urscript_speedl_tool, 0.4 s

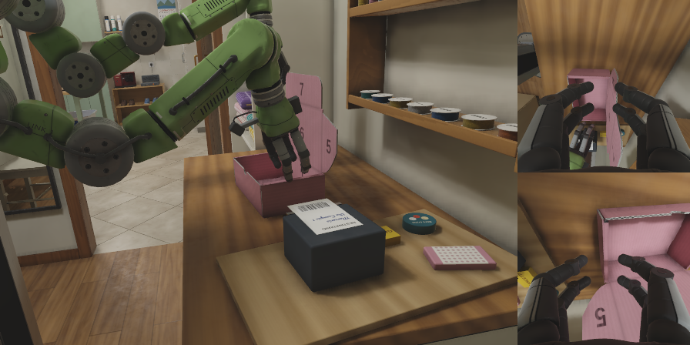R 51 241 746, 24 94 24, -31 -16 94, 43, tips 18 -31 147, 18 29 146, -18 29 147, -18 -29 146. L 18 112 1023, 6 99 -13, 95 -1 33, 29, tips 18 23 147, 18 -22 147, -18 -23 147, -18 23 147. Base. Camera 1193, -2 32 95, 100 6 0

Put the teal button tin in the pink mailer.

speedl(in_tool([-0.055, -0.199, -0.056, 0.19, -0.16, 0.07]), a=5) # right
rq_move(138) # right
set_thumb([0.000, -0.021, 0.000]) # right
set_index([0.000, 0.019, 0.000]) # right
set_middle([0.000, 0.019, 0.000]) # right
set_ring([0.000, -0.017, 0.000]) # right
speedl(in_tool([0.000, 0.000, 0.000, 0.00, 0.00, 0.00]), a=5) # left
rq_move(195) # left
set_thumb([0.000, 0.000, 0.000]) # left
set_index([0.000, 0.000, 0.000]) # left
set_middle([0.000, 0.000, 0.000]) # left
set_ring([0.000, 0.000, 0.000]) # left
set_base([0.000, 0.000, 0.000])
